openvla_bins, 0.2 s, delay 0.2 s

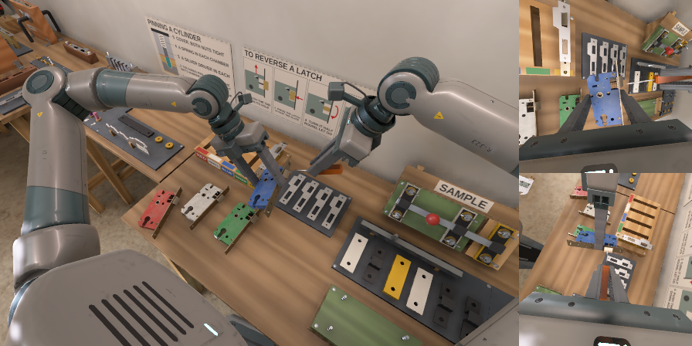R 130 -14 604, -37 45 81, 38 -73 58, 15. L 21 21 672, 49 68 55, 79 -7 -61, 69. Base. Camera 1537, -1 -63 -78

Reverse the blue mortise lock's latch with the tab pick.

119 119 132 120 144 115 1 128 128 128 128 128 128 117 128 128 128
